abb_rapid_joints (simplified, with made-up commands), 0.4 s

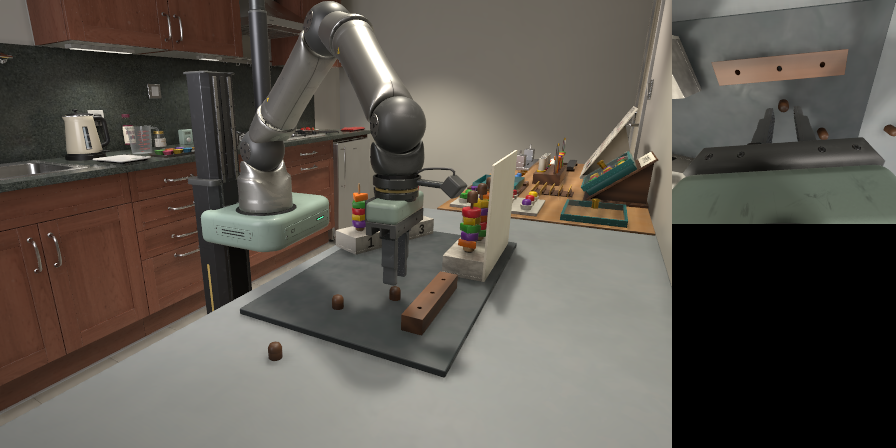R joints 17 43 -23 85 19 56 -44, 540 -316 55, 0 0 -100, -3 -100 0, 28. Torso joints 501. Base. Camera 761 -892 314, -47 84 -28, 87 49 -2
MoveAbsJ [17.3,42.6,-23.0,84.8,18.8,56.3,-43.8], v10, fine, tool0;
g_MoveTo 27.7;
Set_torso [501.2];
Set_base [0.0,0.0,0.0];

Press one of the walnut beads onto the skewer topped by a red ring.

MoveAbsJ [17.5,43.7,-22.4,85.5,19.2,54.4,-44.0], v20, fine, tool0;
